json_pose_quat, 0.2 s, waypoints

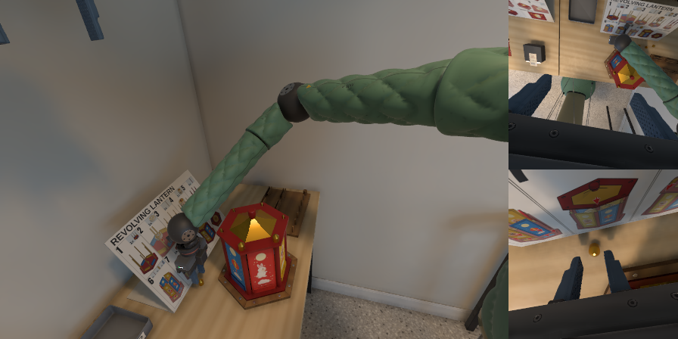R 780 -209 50, 0 0 -100, 9 -100 0, 31. L 737 -64 747, 0 0 -100, 0 -100 0, 110. Base. Camera 350 162 710, 39 -79 -48, -92 -39 -9
{"right": {"position": [0.780, -0.209, 0.050], "rotation": [0.000, -0.999, -0.046, 0.000], "gripper": 0.031}, "left": {"position": [0.737, -0.064, 0.747], "rotation": [0.001, -1.000, 0.000, 0.001], "gripper": 0.110}, "base": [0.000, 0.000, 0.000]}

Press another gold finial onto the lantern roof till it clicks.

{"right": {"position": [0.780, -0.210, 0.041]}, "left": {"position": [0.737, -0.065, 0.747]}}
